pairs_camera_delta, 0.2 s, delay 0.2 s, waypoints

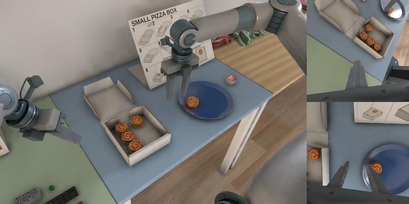R 89 -28 880, -2 70 71, 86 -35 36, 55. L -231 109 675, 38 43 82, 92 -7 -38, 0. Base. Camera 1421, 1 -70 -71

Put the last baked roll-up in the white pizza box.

R: position x=+73 y=-8 z=+24 rotation rx=-0.2 ry=+4.0 rz=+3.1 | L: position x=+0 y=+0 z=+0 rotation rx=+0.1 ry=-0.1 rz=+0.0 grip=+1 | base forward=+0 left=+0 turn_left=+0.0
